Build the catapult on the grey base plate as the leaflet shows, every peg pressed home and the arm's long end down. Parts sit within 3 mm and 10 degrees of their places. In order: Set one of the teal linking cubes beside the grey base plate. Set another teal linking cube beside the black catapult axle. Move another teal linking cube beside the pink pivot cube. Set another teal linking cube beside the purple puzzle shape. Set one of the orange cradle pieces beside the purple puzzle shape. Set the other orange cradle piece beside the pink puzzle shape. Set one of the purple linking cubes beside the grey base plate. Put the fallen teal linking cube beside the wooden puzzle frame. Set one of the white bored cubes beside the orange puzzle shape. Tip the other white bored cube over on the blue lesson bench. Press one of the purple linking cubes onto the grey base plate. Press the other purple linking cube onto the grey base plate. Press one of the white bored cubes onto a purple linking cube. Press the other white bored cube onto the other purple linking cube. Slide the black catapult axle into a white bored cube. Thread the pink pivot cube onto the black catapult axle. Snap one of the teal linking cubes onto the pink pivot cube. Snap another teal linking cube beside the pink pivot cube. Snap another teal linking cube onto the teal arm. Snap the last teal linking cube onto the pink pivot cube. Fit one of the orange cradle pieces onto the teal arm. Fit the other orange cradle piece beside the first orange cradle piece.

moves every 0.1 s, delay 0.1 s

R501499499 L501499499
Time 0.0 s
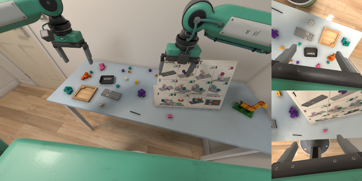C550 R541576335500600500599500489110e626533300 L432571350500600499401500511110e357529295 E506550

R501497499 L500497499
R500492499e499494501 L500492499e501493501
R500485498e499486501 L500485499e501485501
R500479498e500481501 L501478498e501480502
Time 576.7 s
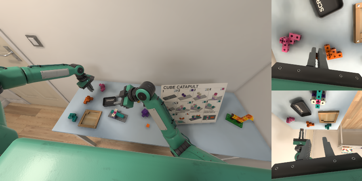C550 R469618330428566522491523403032e558647274 L410659378518598498449507414006e361562306 E506550

R504458496520476493500 L527490476508534491500
R505472497521475493500 L527492476508534491500
R504487497522475494500 L526492476509534491500
R504502497522475494500 L526492476511533491500
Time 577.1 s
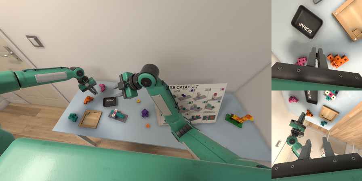C550 R471600329429568517528549417032e562634292 L422656368530595496416525452006e357563300 E506550

R504516496522475494500 L526493475512533491500e495502493
R504532496521475495500 L526494475513533491500
R504546498519477496500 L526494476513532491500
R503555498517480497500 L526495476514531491500
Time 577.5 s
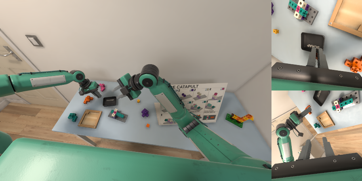C550 R472606328429570512558567454032e573632294 L433652357541591496409541504006e354563296 E506550

R502559498514484498500 L526496476515531490500
R502556498510488498500 L526497476517531490500
R502551498507492499500 L526498476518530491500e499506497
R502542499505494499500 L526498476518530491500e500505499
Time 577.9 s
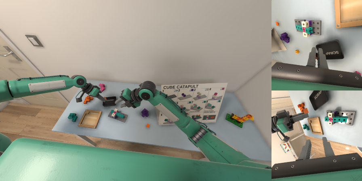C550 R473631327429570508569571485032e583638284 L444651347551586495429546553006e352566293 E506550

R502531499503496499500 L526499476519529490500e500508498
R501519499 L526501476520529490500e500508499
R500507499501500500500 L525502476520528490500
L524503478520526491500
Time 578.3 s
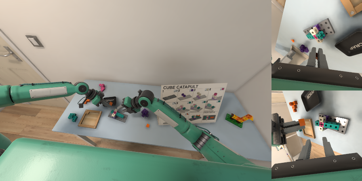C550 R473646327430571507570571493032e586641279 L455651337561579494467532589006e351569292 E506550

L521504480519522491500
L518506483516518493500
R501499499 L514507487513514494500
L509504491508509496500
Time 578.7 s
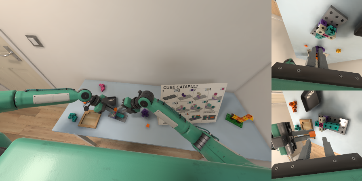C550 R473646327430571508570571493032e586641278 L464653329569572493502508600006e352574292 E506550

L504501495504504499500
L502500498501501500500
L501499499
hold
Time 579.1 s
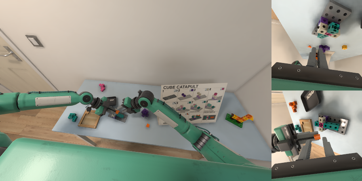C550 R473646327430571508570571493032e586641278 L466655326571570492511500599006e353576292 E506550

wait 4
L501500499
hold
hold
hold
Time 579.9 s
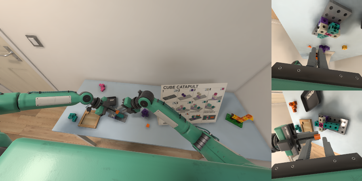C550 R473646327430571508570571493032e586641278 L466655327571570492511500599006e353576292 E506550

R497504499
R492510499499499501500
R490511499
R491509499
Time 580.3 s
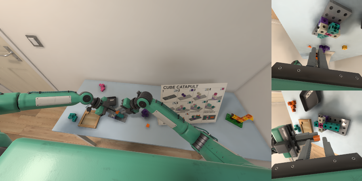C550 R471649327429570506570571493032e585641278 L466655327571570492511500599006e352576292 E506550

R493508499500500500500
R494506499
R497503499
R499500499
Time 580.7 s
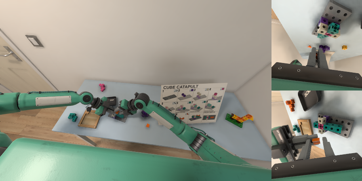C550 R467653327429570506570571493032e582642277 L466655327571570492511500599006e353576292 E506550

hold
hold
R501499499500500500468
hold
hold
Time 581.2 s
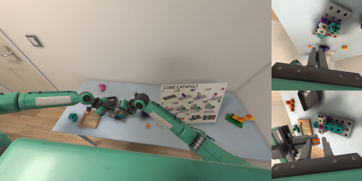C550 R467653327429570506570571492020e581642277 L466655327571570492511500599006e353576292 E506550

hold
hold
L500499499
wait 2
L500499499500500500526
hold
L501499499
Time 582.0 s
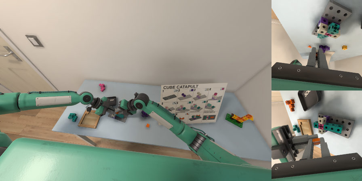C550 R467653327429570506570571492019e581642277 L466655327571570492511500599014e353576292 E506550

hold
R503496499 L498495499
R508491499 L491489500
R510492499503497498500 L484484501501500502500
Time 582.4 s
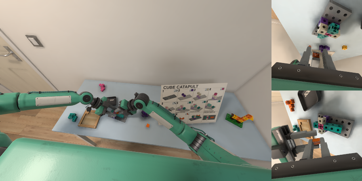C550 R468652327429570506570571492019e582642277 L466655327571570492511500599032e352576291 E506550

R506500499509491494500 L478483501501500505500
R502505499514486491500 L472484501501500511500
R501507501516482489500 L467485502502500519500e493479492
R502507501517480488500 L468487503502500520500
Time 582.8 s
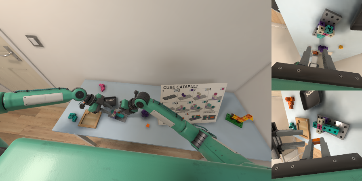C550 R470652328434575507575565510019e584639282 L456648328564576493511500599032e348570285 E506550

R503506500516480488500 L475489503501500515500
R502505499515480488500 L484493501501500509500
R502505500513480488500 L493496500
R502505500512481489500 L499499499
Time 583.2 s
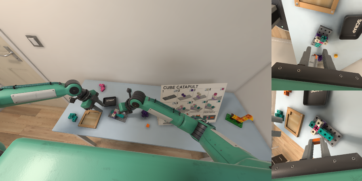C550 R471655328447584508576544547019e584632291 L444644329546589495511500599032e346565282 E506550

R502505500511481490500
R502504500510482490500
R502503500509482490500
R501504500508483491500
